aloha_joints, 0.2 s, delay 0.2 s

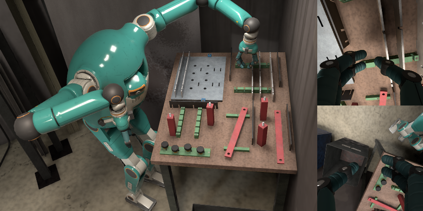R joints 25 111 18 131 -61 93 99, 310 -322 258, 0 0 -100, -68 73 0, 39, tips 0 -29 146, 12 27 147, -12 27 147. L joints 100 83 -87 85 -76 82 26, 513 406 120, -8 -1 -100, 99 6 -8, 13, tips 0 16 145, 12 -14 146, -12 -14 146. Torso joints 434. Base. Camera 977 -945 1267, -44 57 -69, 86 50 -14
[1.737, 1.443, -1.524, 1.486, -1.321, 1.425, 0.453, 0.10, 0.000, 0.016, 0.145, 0.012, -0.014, 0.146, -0.012, -0.014, 0.146, 0.430, 1.935, 0.311, 2.294, -1.060, 1.615, 1.725, 0.31, 0.000, -0.029, 0.146, 0.012, 0.027, 0.147, -0.012, 0.027, 0.147, 0.434, 0.000, 0.000, 0.000]

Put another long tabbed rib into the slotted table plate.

[1.686, 1.293, -1.524, 1.066, -1.282, 1.448, 0.423, 0.10, 0.000, 0.016, 0.145, 0.012, -0.014, 0.146, -0.012, -0.014, 0.146, 0.431, 1.934, 0.311, 2.294, -1.060, 1.617, 1.725, 0.31, 0.000, -0.029, 0.146, 0.012, 0.028, 0.147, -0.012, 0.028, 0.147, 0.434, 0.000, 0.000, 0.000]
